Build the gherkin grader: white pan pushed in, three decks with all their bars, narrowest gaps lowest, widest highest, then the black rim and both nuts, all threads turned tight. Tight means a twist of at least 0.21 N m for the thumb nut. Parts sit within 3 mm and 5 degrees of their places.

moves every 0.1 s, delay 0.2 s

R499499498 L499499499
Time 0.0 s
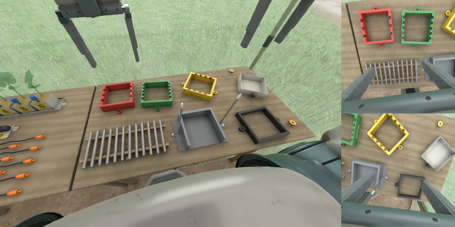C555 R579548358500600500597500525128e632485291 L455555341500600500597500525128e382502298

hold
R501499498500501500500
R503499499500502500500
R505499499501503501500
R508499498501505501500
R511499497501506501500
R514499497501508502500e507503492
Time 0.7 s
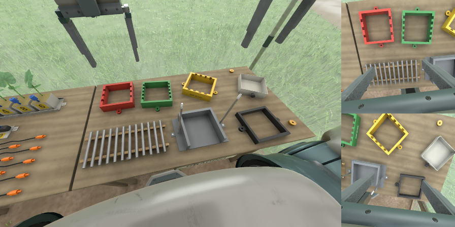C555 R580548358499600500597501523128e634486290 L455555341500600500597500525128e383502298

R516499497501509502500e508504490
R518500497501511503500e509506489
R520501496501512503500e511509488
R522502496501513503500e513511487
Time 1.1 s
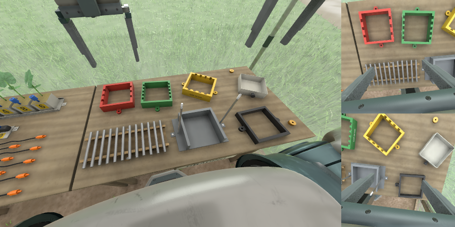C555 R585549357497600501599503514128e637488287 L455556341500600500597500525128e382502298

R524504495500515504500e515513486
R525505494500516504500e516514485
R526507494500517505500e517517485
R526509494500517505500e517519484
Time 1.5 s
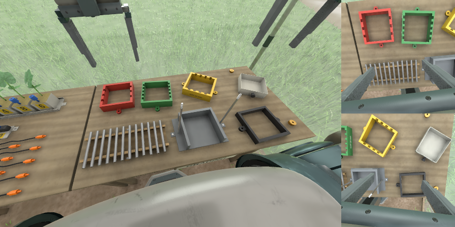C555 R592550356493600502600507499128e642492282 L454555341500600500597500525128e382502298

R526511494499518506500e518522485
R526513494499519507500e518524485
R524515494498519507500
R523518494498519507500
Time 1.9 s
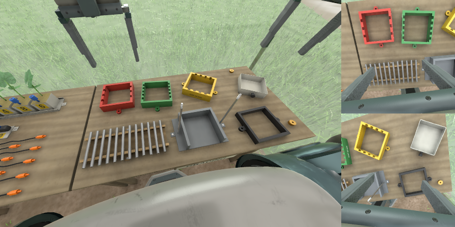C555 R600552355488599504598512482128e647497277 L454555341500600500597500525128e382502298

R521520494497519508500
R518523495497519508500
R515525496496519509500e515535494
R511527497495519509500e514537497
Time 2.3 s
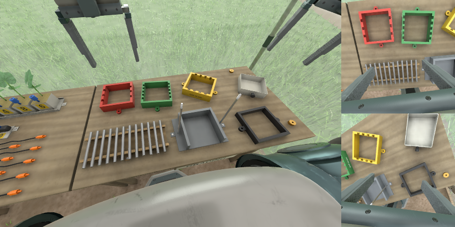C555 R608559354479598505589521459128e654509271 L454556341500600500597500525128e382502298

R507529499494518509500e513539501
R503530500493517509500e511540504
R499531502493516509500e509540508
R495531504492516509500e508542509 L499500498
